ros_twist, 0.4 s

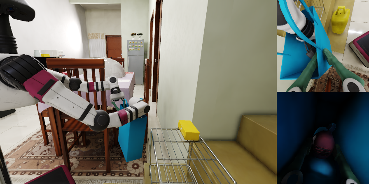R 501 -267 210, -2 9 -100, 91 -41 -5, 60. L 489 -173 338, -10 -57 -81, -95 30 -9, 2. Camera 51 -762 663, 68 69 -26, 71 -70 1

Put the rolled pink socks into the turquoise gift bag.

right_twist: {linear: {x: -0.002, y: -0.014, z: 0.062}, angular: {x: -0.02, y: 0.00, z: -0.04}}
right_gripper: {position: 0.028}
left_twist: {linear: {x: 0.000, y: 0.000, z: 0.000}, angular: {x: 0.00, y: 0.00, z: 0.00}}
left_gripper: {position: 0.000}
